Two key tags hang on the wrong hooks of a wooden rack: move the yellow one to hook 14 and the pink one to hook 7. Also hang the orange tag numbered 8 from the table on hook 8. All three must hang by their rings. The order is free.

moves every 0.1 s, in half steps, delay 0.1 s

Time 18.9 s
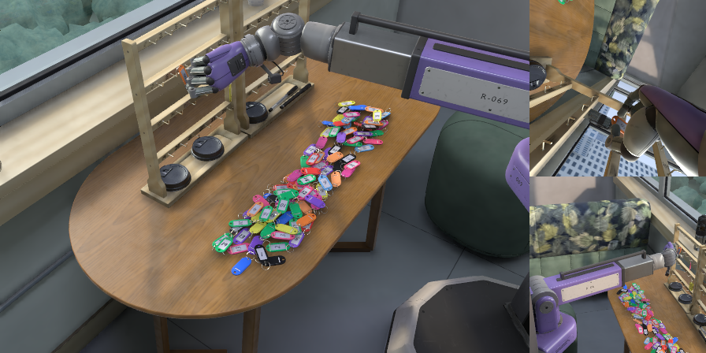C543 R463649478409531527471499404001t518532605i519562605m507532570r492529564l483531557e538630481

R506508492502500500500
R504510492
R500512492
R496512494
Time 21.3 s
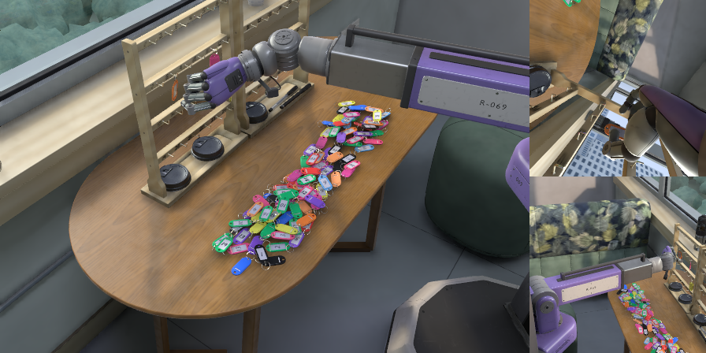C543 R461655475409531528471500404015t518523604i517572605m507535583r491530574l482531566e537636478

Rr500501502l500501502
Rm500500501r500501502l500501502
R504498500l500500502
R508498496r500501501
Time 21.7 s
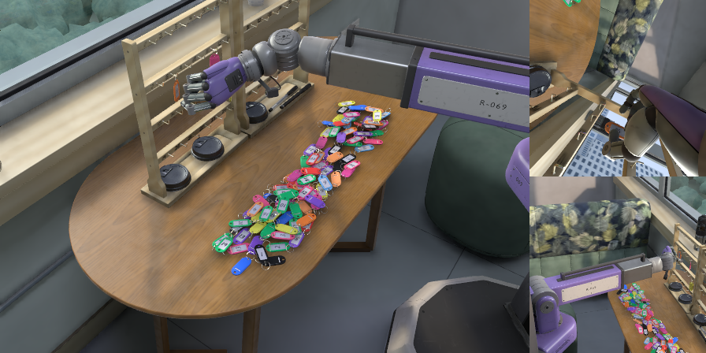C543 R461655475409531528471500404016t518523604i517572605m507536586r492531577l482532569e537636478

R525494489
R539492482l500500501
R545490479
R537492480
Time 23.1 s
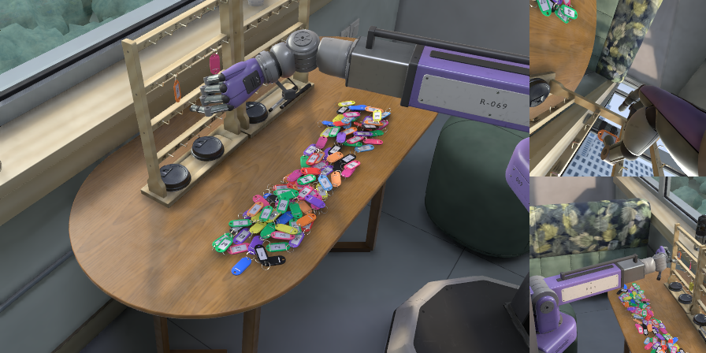C543 R470654471409531528471500404045t517505619i515594620m507536586r492532578l481532570e546635474

Rt500486502i501509499
Rt502493500
Ri500503499
Rt498502500i500501500
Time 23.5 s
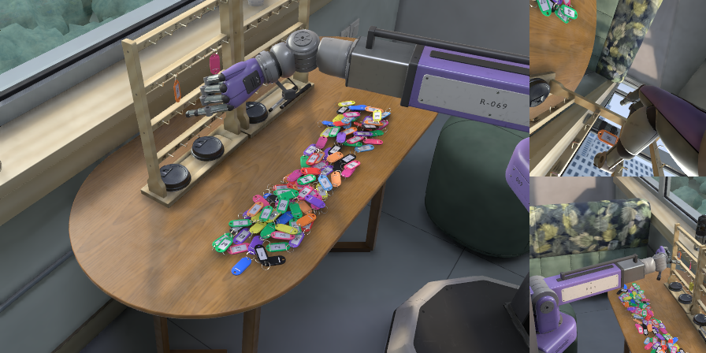C543 R470654471409531528471500404063t517491622i516603619m507536586r492532578l481532570e546635474

R504498502510500499500t498506500i500497501
R508500504524498495500t498509500i499493502
R514500507543496489500t499510500i499491502
R517500511559494484500t500511500i500493502
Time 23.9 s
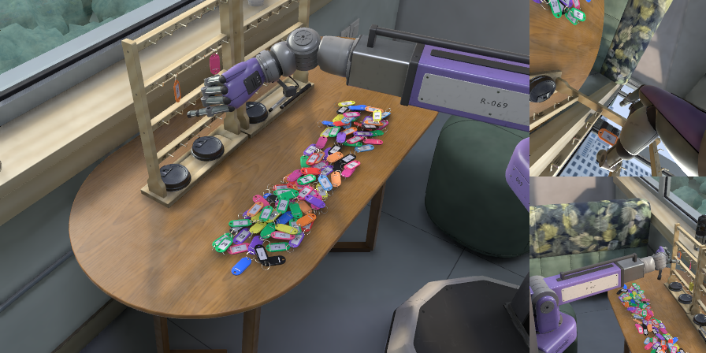C543 R471654472410529531472515405052t515500622i515597620m507536586r492532578l481532570e546632473

R521500513569492482500t500511500i500495501
R521498515573492480500t500511500i500495501
R523500515575494478500t500508500i500493501
R521500515576494476500t500506500i500493501
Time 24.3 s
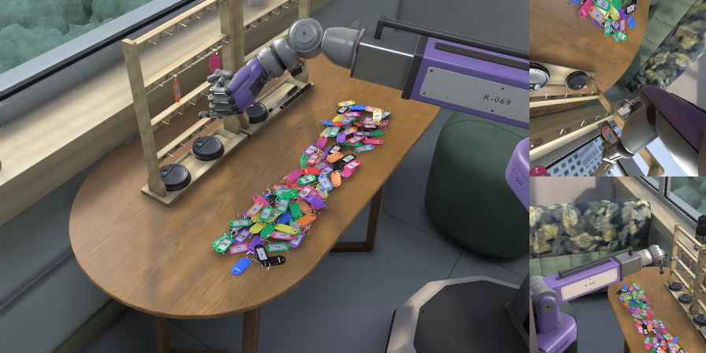C543 R475654474411525538481555419037t515511622i515591622m507536586r492532578l481532570e547627468

R521500515576494476500i500492501
R519500517576494474500t500503500i500491501
R519500519576496474500t500503500i500490500
R517502521576496474500t500504500i500489500
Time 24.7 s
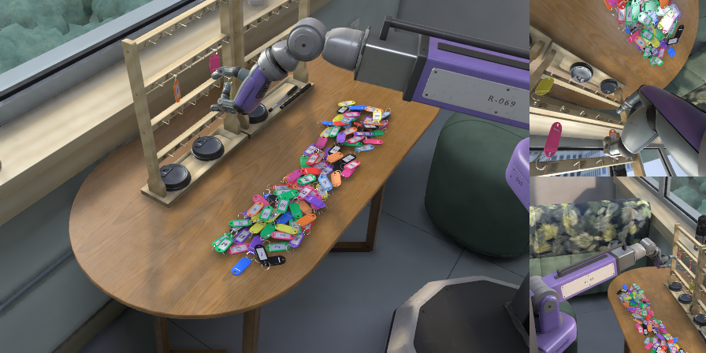C543 R478654478412517544496590456026t515517622i515580623m507536586r492532578l481532570e546622459

R515502521574496472500t500506500i500491500
R515502521574496472500t500506500i500492500
R513502523574498472500t500506500
R511502523576498472500t500507500i500495499
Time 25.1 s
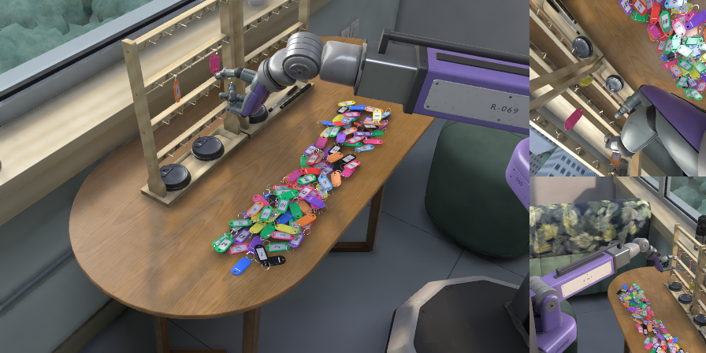C543 R481654482413510548514599505014t515523622i515568623m507536586r492532578l481532570e544624450

R509502525574500472500t500504500
R509502525574500470500t500504500i500498500
R508504529574500470500t500501499i500502500l501500500
R506504528574500470500t501511497i501492499m500499498r500499497l501500499
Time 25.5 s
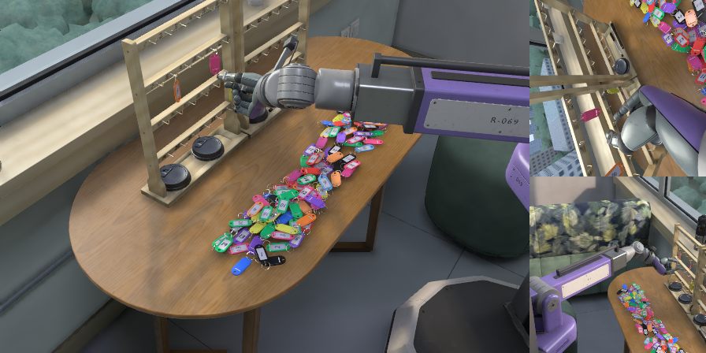C543 R483655487413502549531580551007t515529622i515565622m507536586r492532578l481532570e542632443

R504502530574500470500t500501500i500501500m500500501r499500500l501500501
R504502530574502470500t500501500i500497499m500500501l500500501
R504504528572502472500t499497501i499503500r500500501
R504504526568502474500i500501500
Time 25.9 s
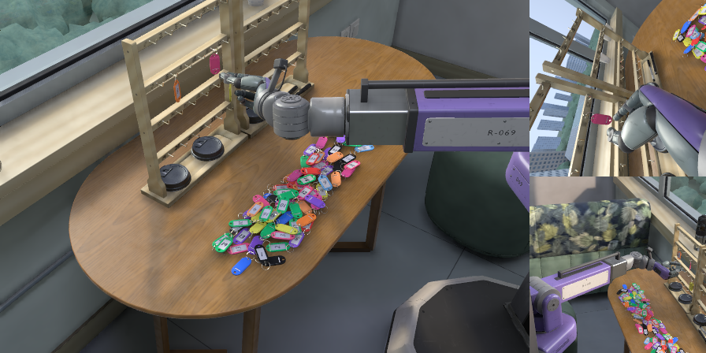C543 R484654493413495548543538582002t515532621i516562622m507536587r491532578l482532570e540645441

R505504522553500477500
R505504518541502482500
R503502512523500491500
R502500506510500497500
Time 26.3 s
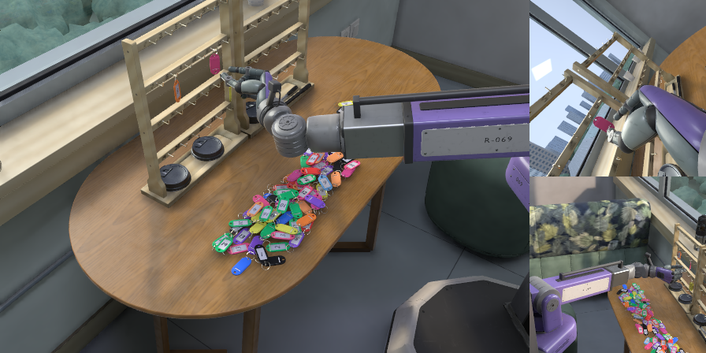C543 R484655496412492547547502588004t515531621i516564622m507536587r491531579l482532571e540656445

R502500502502500500500
hold
hold
hold
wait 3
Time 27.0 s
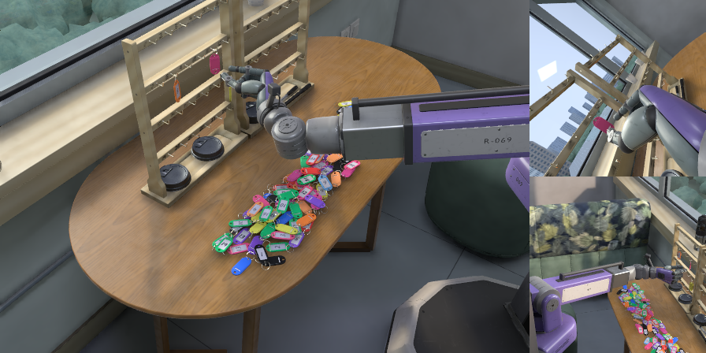C543 R484655497412491546546500589004t515531621i516564622m507536587r491531579l482532571e540658445

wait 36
R487498513
R477498523
R472500526
R477500521
R481498515
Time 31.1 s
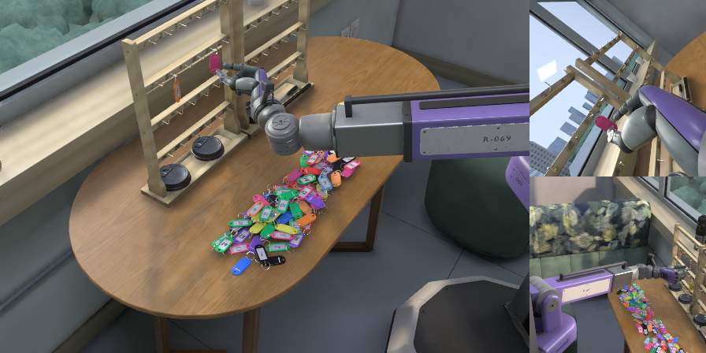C543 R481655500412491546546500589004t515531621i516564622m507536587r491531579l482532571e536658448

R485498511
R492498508
hold
hold
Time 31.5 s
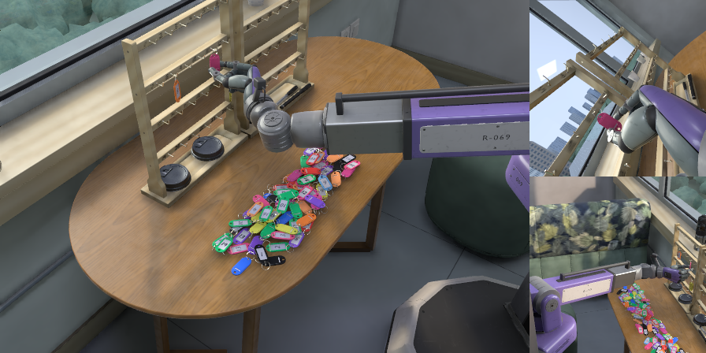C543 R477655503412491546546500589004t515531621i516564622m507536587r491531579l482532571e532658450

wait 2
Ri500502500
Rt500503500
Rt500504500i500501500
Ri500501500
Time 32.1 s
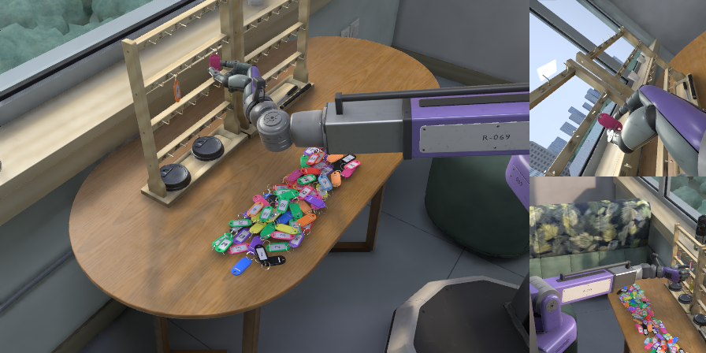C543 R477655503412491546546500589003t515533622i516565622m507536587r491531579l482532571e532658450

Rt500504500
hold
Rt500503501i499501501
Rt500503501i499506501
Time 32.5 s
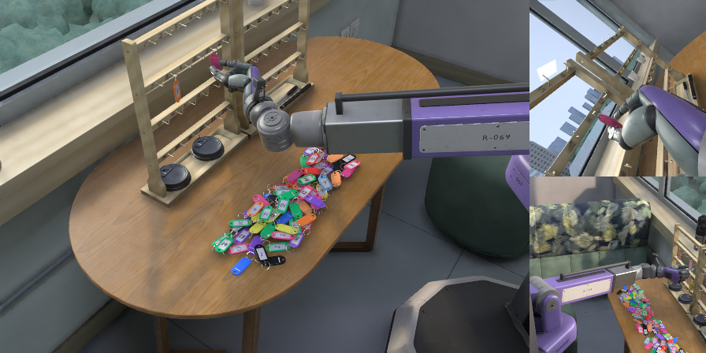C543 R477655503412491546546500589000t515537622i516566622m507536587r491531579l482532571e532658450

Rt500503500
Rt500505499i500504500
Rt500505499
hold
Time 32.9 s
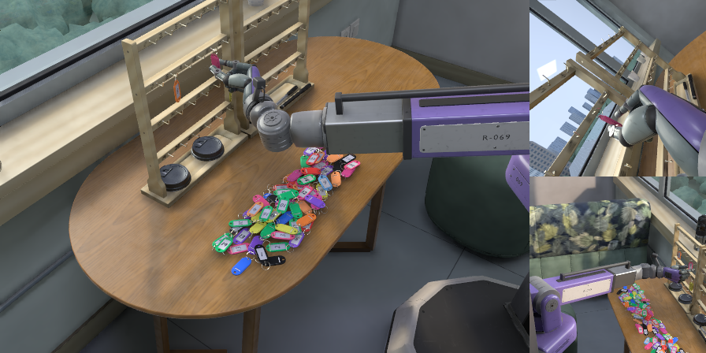C543 R477655503412491546546500589000t515539622i515572623m507536587r491531579l482532571e532658450

Rt499504500
Rt500504498i501491499m500499498r500500498l501500499
Rt499501499i500494499m500500499r500500499l501501500
Rt499504499i500493499
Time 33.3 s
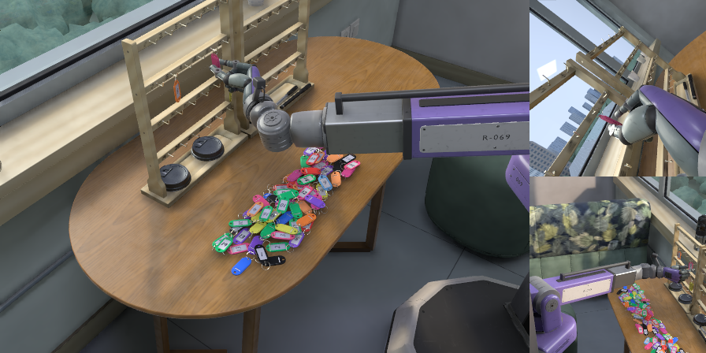C543 R477655503412491546546500589000t516540623i515570623m507537587r491531578l482532570e532658450

Rt499503500i500499500
Ri500501500l500500501
Ri500500501
hold
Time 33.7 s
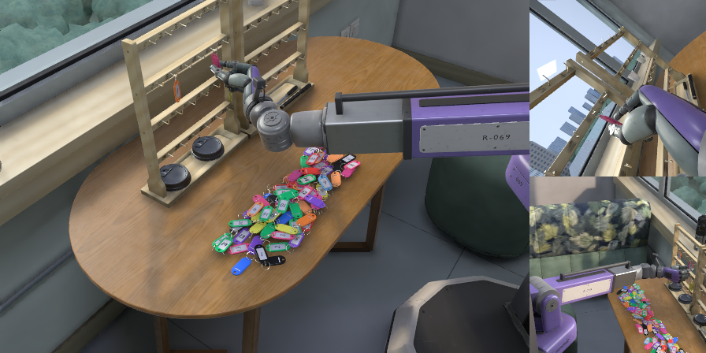C543 R477655503412491546546500589000t515540623i515565622m506538587r491532578l482532570e532658450

hold
Ri500497499
Ri501495499
Ri500499500
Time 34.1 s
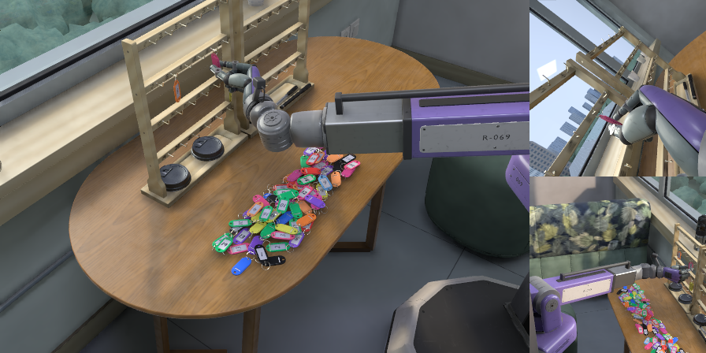C543 R477655503412491546546500589000t515540623i516563622m506538587r491532578l482532571e532658450

Ri500503501
Rt500501499i500502500
Ri500498500
Ri500499500
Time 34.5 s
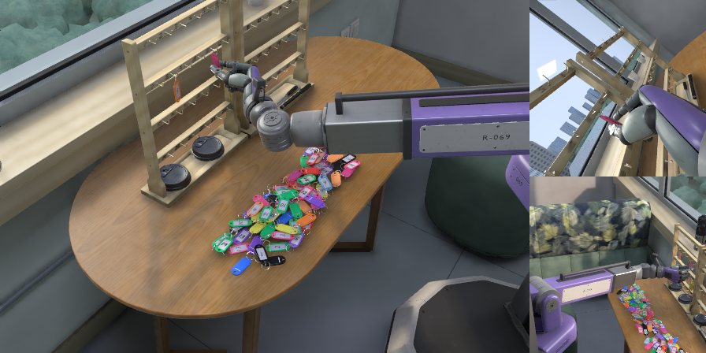C543 R477655503412491546546500589000t515540623i516563622m506537587r491532578l482532571e532658450

Ri500501500
Rt500501500i500499500
Ri501496499
Rt500500499
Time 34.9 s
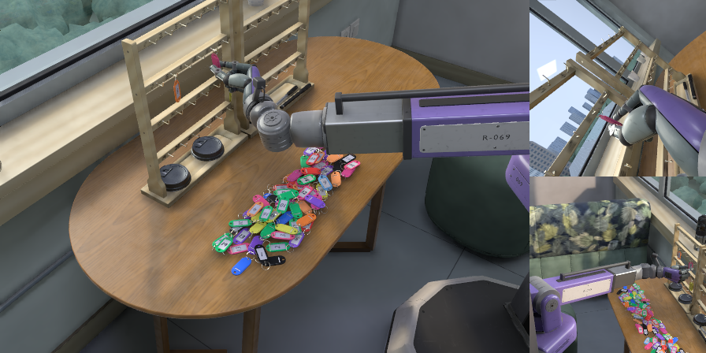C543 R477655503412491546546500589000t515540623i516562622m507537587r491532578l482532571e532658450

hold
Ri499505501
Rt500499500
hold
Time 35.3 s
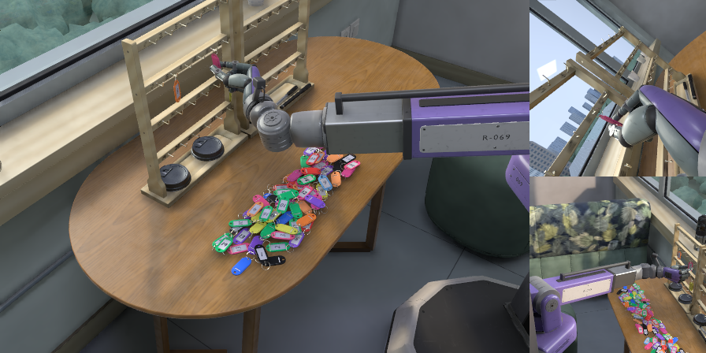C543 R477655503412491546546500589000t515539622i516562622m507537586r491532578l482532571e532658450

Ri500499500
Ri500497499
Ri500496499
Ri500499500
Ri499504501
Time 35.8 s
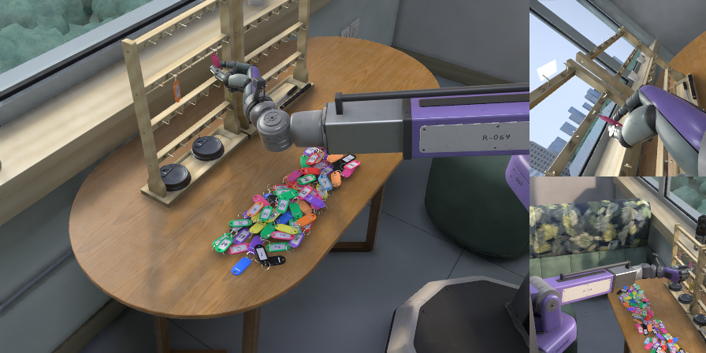C543 R477655503412491546546500589000t515539622i516560622m507537586r491532578l482532571e532658450

Rt500499500i500503501
Ri500499500
Ri501496499
Ri501495499
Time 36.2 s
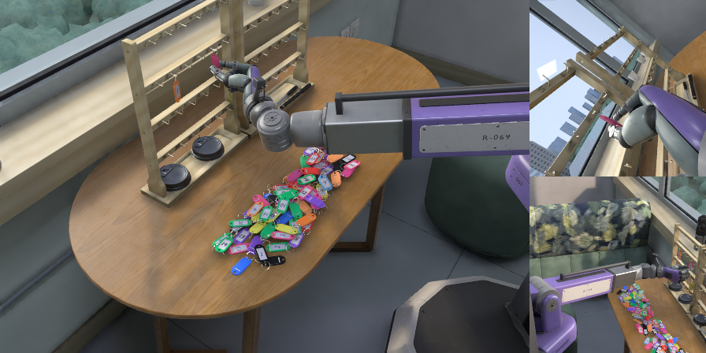C543 R477655503412491546546500589000t515538622i516562622m507537586r491532578l482532571e532658450

hold
Ri499504501
hold
Ri499502500
Ri501496499
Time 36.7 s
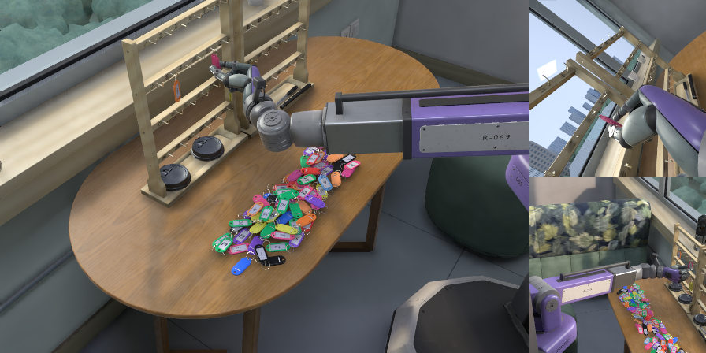C543 R477655503412491546546500589000t515538622i516562622m507537586r491532578l482532571e532658450

Ri500499500
Ri500503501
hold
Ri500499500
Ri500496499
Ri500495499
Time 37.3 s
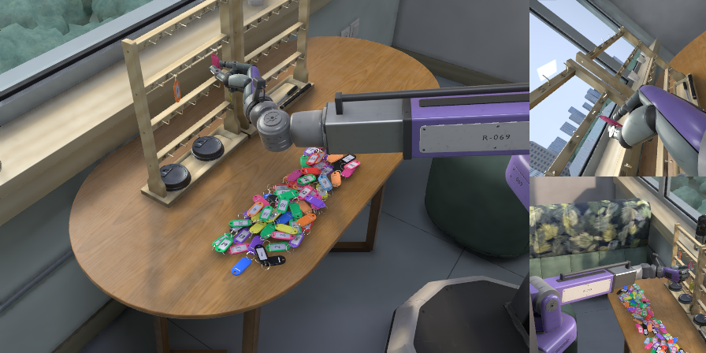C543 R477655503412491546546500589000t515538622i516562622m507537586r491532578l482532571e532658450

hold
Ri500499500
Ri500498499
Ri501497499
Ri500498500
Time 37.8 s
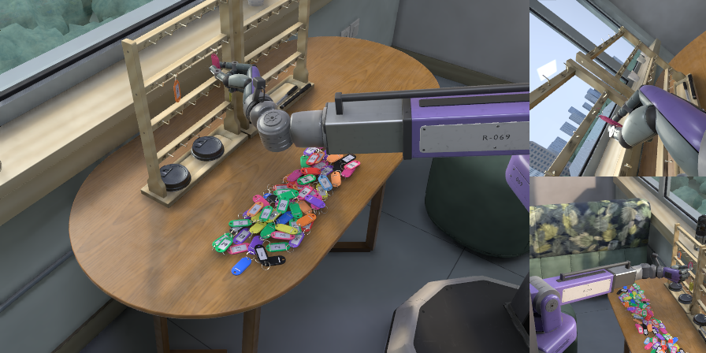C543 R477655503412491546546500589000t515538622i516558621m507537586r491532578l482532571e532658450

Ri499508502
Ri499507501
Ri500502500
Ri500499500
